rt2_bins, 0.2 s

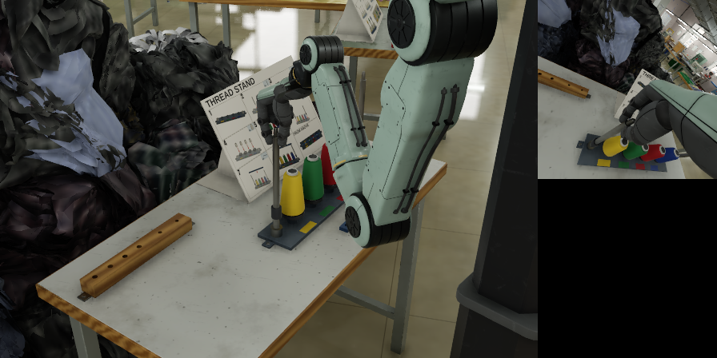R 546 -171 1039, 1 0 -100, 99 -15 1, 0, tips 13 42 149, 29 66 150, 8 54 84, -14 50 75. Camera -336 761 1695, 60 -62 -51, -72 -69 -1

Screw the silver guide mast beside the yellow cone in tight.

0 128 128 128 128 128 128 255 129 129 127 127 128 128 128 128 128 128 128 128
